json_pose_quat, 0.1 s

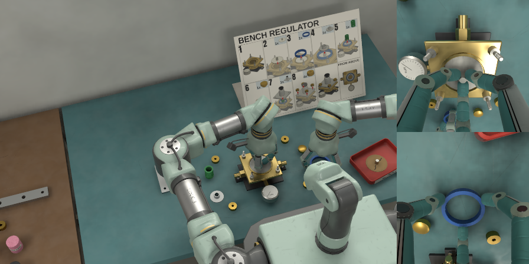R 454 -190 16, 0 0 -100, -87 49 0, 61, tips 0 -38 147, 33 19 146, -33 20 146. L 480 -1 66, 0 0 -100, 87 50 0, 8, tips 0 12 146, 11 -6 146, -10 -5 147. Base. Camera -473 340 1523, 61 -10 -79, -26 -96 -7
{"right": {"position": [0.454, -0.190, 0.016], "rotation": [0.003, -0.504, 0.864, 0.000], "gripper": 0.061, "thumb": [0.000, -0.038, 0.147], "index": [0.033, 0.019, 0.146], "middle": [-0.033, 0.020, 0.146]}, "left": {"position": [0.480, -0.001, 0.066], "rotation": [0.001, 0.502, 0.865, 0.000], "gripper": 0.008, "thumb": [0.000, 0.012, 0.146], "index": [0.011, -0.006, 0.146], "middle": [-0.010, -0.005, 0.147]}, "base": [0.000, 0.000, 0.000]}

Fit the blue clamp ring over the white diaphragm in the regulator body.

{"right": {"position": [0.454, -0.190, 0.018], "rotation": [0.002, -0.504, 0.864, 0.000], "gripper": 0.046, "thumb": [0.000, -0.031, 0.146], "index": [0.026, 0.015, 0.145], "middle": [-0.026, 0.016, 0.145]}, "left": {"position": [0.481, -0.001, 0.067], "gripper": 0.009, "thumb": [0.000, 0.014, 0.146], "index": [0.012, -0.007, 0.146], "middle": [-0.011, -0.006, 0.147]}}
